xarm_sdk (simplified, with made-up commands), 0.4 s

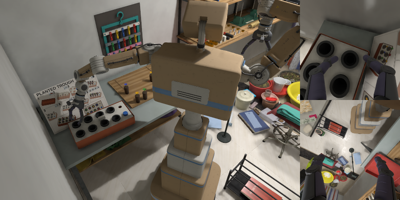R 291 -251 468, 0 0 -100, 0 100 0, 126, tips 0 -74 146, 0 74 147. L -305 693 112, -54 8 -84, 16 99 -1, 64, tips 0 42 146, 0 -39 147. Base. Camera -948 -227 1127, 66 36 -66, 44 -90 -5
right.set_servo_cartesian([291.0, -250.9, 467.9, -180.0, -0.1, 179.9])
right.set_gripper_position(850)
right.move_thumb(0.0, -74.4, 146.1)
right.move_index(0.0, 73.7, 146.7)
left.set_servo_cartesian([-305.1, 693.2, 112.2, -179.6, -32.9, 170.8])
left.set_gripper_position(433)
left.move_thumb(0.0, 42.2, 145.7)
left.move_index(0.0, -38.7, 146.6)
base.move(0.0, 0.0, 0.0)

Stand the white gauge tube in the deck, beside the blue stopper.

right.set_servo_cartesian([291.0, -251.0, 467.8, -180.0, -0.1, 179.9])
left.set_servo_cartesian([-304.7, 693.4, 133.8, -179.6, -32.8, 170.8])
left.set_gripper_position(449)
left.move_thumb(0.0, 42.4, 145.7)
left.move_index(0.0, -41.7, 146.9)
base.move(-0.2, 0.0, 0.0)
